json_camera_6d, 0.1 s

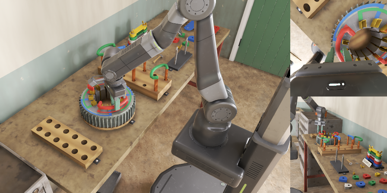R -126 34 1098, -4 75 66, -47 -60 65, 27. Base. Camera 891, 5 -74 -67
{"arm": {"position": [-0.126, 0.034, 1.098], "rotation": [-0.884, 0.278, -0.377, -0.466, -0.596, 0.654], "gripper": 0.027}, "base": [0.000, 0.000, 0.000]}

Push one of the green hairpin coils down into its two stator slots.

{"arm": {"position": [-0.126, 0.032, 1.096], "rotation": [-0.884, 0.278, -0.376, -0.466, -0.596, 0.654], "gripper": 0.027}, "base": [0.000, 0.000, 0.000]}
